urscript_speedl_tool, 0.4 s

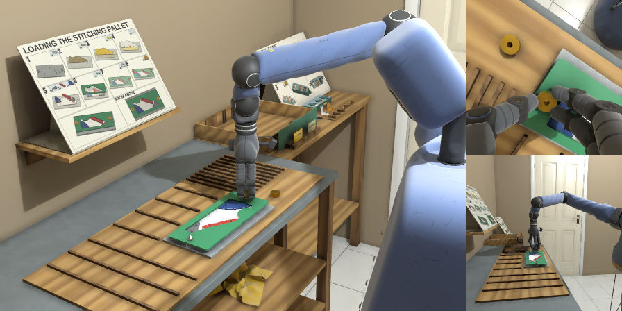R 16 764 1544, 0 100 -1, -9 -1 -100, 17, tips 0 -20 176, 15 19 178, -15 19 178. Base. Camera 826, -1 39 92, 100 3 0

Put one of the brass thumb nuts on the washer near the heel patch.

speedl(in_tool([0.007, 0.001, 0.000, 0.00, 0.00, 1.81]), a=5)
rq_move(252)
set_thumb([0.000, 0.000, 0.000])
set_index([0.000, 0.000, 0.000])
set_middle([0.000, 0.000, 0.000])
set_base([0.000, 0.000, 0.000])
